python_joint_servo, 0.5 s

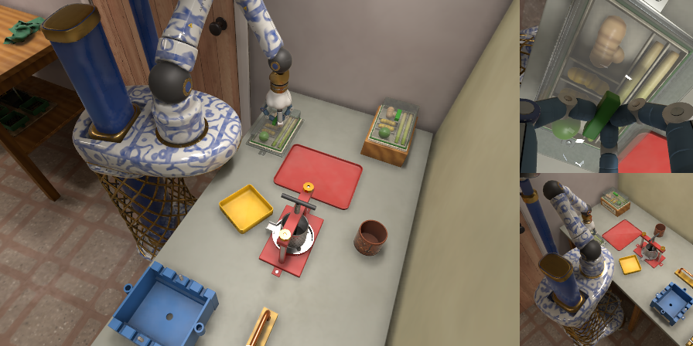R joints -81 45 -45 129 65 32 -1, 321 229 55, 2 -1 -100, 97 -25 2, 11, tips 0 -19 132, 8 7 131, -7 7 132. Torso joints 591. Base. Camera 446 -669 882, -13 61 -78, 98 21 0
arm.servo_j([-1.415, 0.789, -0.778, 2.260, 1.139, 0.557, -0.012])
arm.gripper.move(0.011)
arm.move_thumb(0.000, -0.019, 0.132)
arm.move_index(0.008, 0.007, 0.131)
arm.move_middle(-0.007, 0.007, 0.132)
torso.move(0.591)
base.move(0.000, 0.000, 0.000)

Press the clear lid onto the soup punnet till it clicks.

arm.servo_j([-1.408, 0.794, -0.768, 2.258, 1.149, 0.550, -0.019])
arm.gripper.move(0.000)
arm.move_thumb(0.000, -0.015, 0.130)
arm.move_index(0.007, 0.003, 0.129)
arm.move_middle(-0.005, 0.003, 0.129)
